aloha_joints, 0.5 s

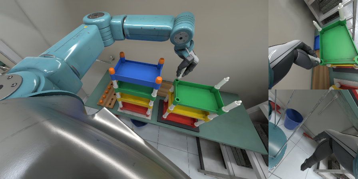R joints -16 29 -53 65 -91 -23 120, 129 -223 600, 4 -4 -100, 92 38 2, 96, tips 15 -12 123, 21 106 124, 4 106 125. L joints 96 31 -87 100 74 -68 37, 505 67 1142, -7 7 -100, -83 56 9, 10, tips 16 -34 124, 21 -59 125, 4 -58 125. Torso joints 412. Base. Head 38 53. Camera 95 46 1460, 47 37 -80, 62 -79 0
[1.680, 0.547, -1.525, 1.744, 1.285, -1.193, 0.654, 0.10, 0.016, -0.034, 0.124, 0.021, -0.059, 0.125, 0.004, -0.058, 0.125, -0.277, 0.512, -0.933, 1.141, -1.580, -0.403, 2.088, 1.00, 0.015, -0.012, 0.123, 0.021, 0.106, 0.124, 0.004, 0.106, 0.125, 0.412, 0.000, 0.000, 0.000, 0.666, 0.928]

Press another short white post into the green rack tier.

[1.660, 0.577, -1.544, 1.829, 1.163, -1.159, 0.733, 0.00, 0.017, -0.047, 0.121, 0.021, -0.051, 0.122, 0.005, -0.053, 0.123, -0.277, 0.512, -0.933, 1.142, -1.580, -0.403, 2.087, 1.00, 0.015, -0.012, 0.123, 0.021, 0.106, 0.124, 0.004, 0.106, 0.125, 0.412, 0.000, 0.000, 0.000, 0.666, 0.928]
